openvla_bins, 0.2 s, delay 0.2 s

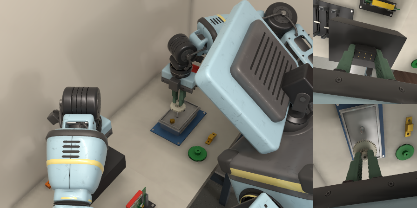R 73 -13 1222, -1 72 70, 85 38 -37, 13. L -156 146 911, -1 71 70, 57 -57 58, 39. Base. Camera 964, 1 -72 -70

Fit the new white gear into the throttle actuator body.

129 131 130 128 128 128 0 128 128 128 128 128 128 0 128 128 128
